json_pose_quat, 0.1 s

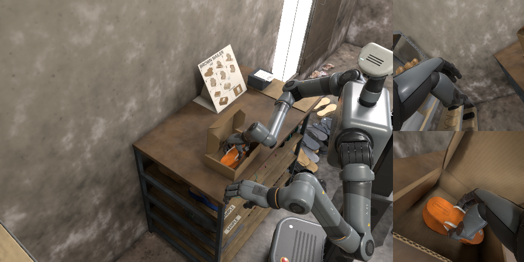R 527 14 41, -1 -1 -100, 95 -30 0, 59, tips 17 8 124, 27 82 125, 6 83 124, -16 84 121. L 397 481 334, 42 -4 -91, -90 8 -42, 46, tips 17 -16 124, 26 -78 125, 6 -78 125, -15 -78 121. Base. Camera 296 1144 1249, 26 -69 -68, -94 -35 0
{"right": {"position": [0.527, 0.014, 0.041], "rotation": [0.001, 0.806, 0.592, -0.004], "gripper": 0.059, "thumb": [0.017, 0.008, 0.124], "index": [0.027, 0.082, 0.125], "middle": [0.006, 0.083, 0.124], "ring": [-0.016, 0.084, 0.121]}, "left": {"position": [0.397, 0.481, 0.334], "rotation": [0.143, -0.660, 0.720, -0.161], "gripper": 0.046, "thumb": [0.017, -0.016, 0.124], "index": [0.026, -0.078, 0.125], "middle": [0.006, -0.078, 0.125], "ring": [-0.015, -0.078, 0.121]}, "base": [0.000, 0.000, 0.000]}

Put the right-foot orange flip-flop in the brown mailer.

{"right": {"position": [0.526, 0.013, 0.043], "rotation": [-0.001, 0.806, 0.592, -0.004], "gripper": 0.044, "thumb": [0.018, 0.020, 0.123], "index": [0.027, 0.076, 0.124], "middle": [0.006, 0.080, 0.124], "ring": [-0.016, 0.083, 0.121]}, "left": {"index": [0.026, -0.079, 0.125], "ring": [-0.016, -0.078, 0.121]}}
